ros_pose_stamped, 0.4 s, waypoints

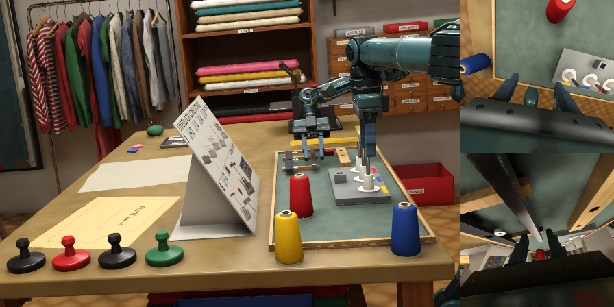R 492 -274 42, -1 70 -71, -100 0 1, 36. L 386 161 167, 0 1 -100, 0 -100 -1, 72. Base. Camera 539 1387 476, 12 -96 -24, -99 -10 -10
right_pose: {position: {x: 0.4916, y: -0.2736, z: 0.0416}, orientation: {x: -0.651, y: 0.657, z: 0.273, w: 0.264}}
right_gripper: {position: 0.0359}
left_pose: {position: {x: 0.3856, y: 0.1605, z: 0.1672}, orientation: {x: -1.000, y: -0.001, z: -0.001, w: 0.004}}
left_gripper: {position: 0.0723}
base: {forward: 0.0000, left: 0.0000, turn_left: 0.000}

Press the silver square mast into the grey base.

right_pose: {position: {x: 0.4916, y: -0.2736, z: 0.0236}, orientation: {x: -0.651, y: 0.657, z: 0.272, w: 0.264}}
left_pose: {position: {x: 0.3851, y: 0.1608, z: 0.1670}, orientation: {x: -1.000, y: -0.001, z: -0.001, w: -0.001}}
base: {forward: 0.0003, left: -0.0001, turn_left: 0.000}
